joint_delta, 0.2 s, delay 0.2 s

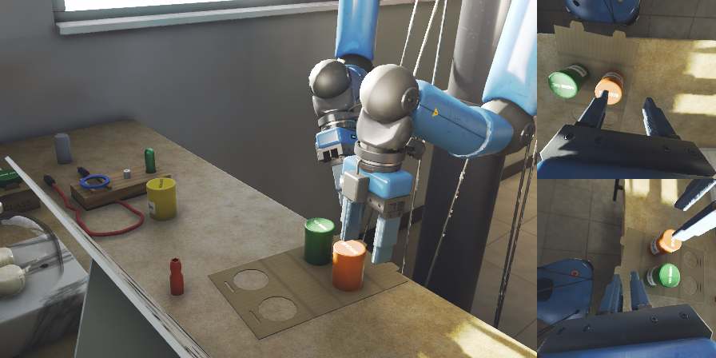R joints -38 -9 115 19 -77 109, 356 88 80, 18 54 -82, 91 23 35, 18. L joints 1 4 112 0 -112 -6, 459 223 94, 6 1 -100, 9 100 1, 61. Torso joints 821. Base. Camera 961 672 499, -53 -74 -42, -82 58 2

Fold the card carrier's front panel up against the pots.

R525375463625816466500 L401499497509502600500 B500500500
